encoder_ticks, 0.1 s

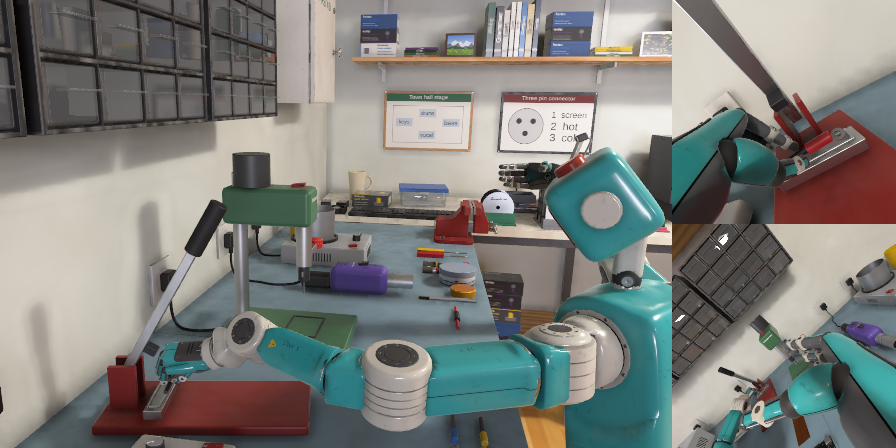R joints 90 47 -14 108 -78 66 -75, 316 -93 341, -12 99 11, 98 13 -11, 63, tips 10 -8 81, 14 69 82, 3 70 83, -8 70 80, -19 69 68. L joints 94 76 -80 57 47 -38 67, 431 531 62, 52 16 -84, -39 -83 -41, 3, tips 11 -18 83, 11 -34 83, 4 -29 45, -7 -27 40, -14 -26 36. Torso joints 232. Camera -302 754 455, 80 -56 -22, -57 -82 1
3068,2584,1883,3277,1159,2796,1194,63,10,-8,81,14,69,82,3,70,83,-8,70,80,-19,69,68,3119,2908,1138,2693,2588,1621,2815,3,11,-18,83,11,-34,83,4,-29,45,-7,-27,40,-14,-26,36,232

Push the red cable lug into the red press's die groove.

3072,2583,1882,3276,1159,2797,1195,63,10,-8,81,14,69,82,3,70,83,-8,70,80,-19,69,68,3125,2826,1149,2534,2640,1637,2738,0,12,-26,81,12,-30,81,4,-29,46,-7,-27,40,-13,-26,36,232
